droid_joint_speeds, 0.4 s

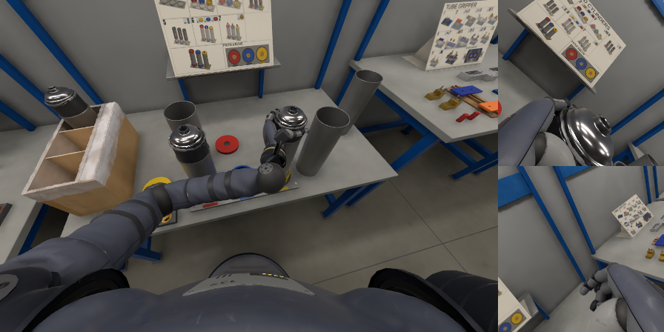R joints 109 82 -58 113 81 -76 99, 499 -362 1311, 62 61 -50, 71 -71 0, 38, tips 15 10 125, 15 83 125, 6 44 74, -10 40 66, -22 39 60. L joints 45 7 -75 111 -32 -80 154, 528 -133 1007, 64 -76 -11, -77 -64 0, 89, tips 12 5 124, 21 -100 123, 2 -100 125, -13 -101 122, -29 -107 100. Torso joints 645. Base. Head 0 55. Camera 124 -1 1346, 57 0 -82, 0 -100 0

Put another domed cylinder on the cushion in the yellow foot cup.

[0.00, 0.00, 0.00, 0.00, 0.00, 0.00, 0.00, 0.60, 0.000, 0.000, 0.000, 0.000, 0.000, 0.000, 0.000, 0.000, 0.000, 0.000, 0.000, 0.000, 0.000, 0.000, 0.000, -0.03, 0.01, -0.03, -0.03, -0.04, 0.03, 0.05, 0.22, 0.000, 0.000, 0.000, 0.000, 0.000, 0.000, 0.000, 0.000, 0.000, 0.000, 0.000, 0.000, 0.000, 0.000, 0.000, 0.001, 0.000, 0.000, 0.000, 0.00, 0.00]
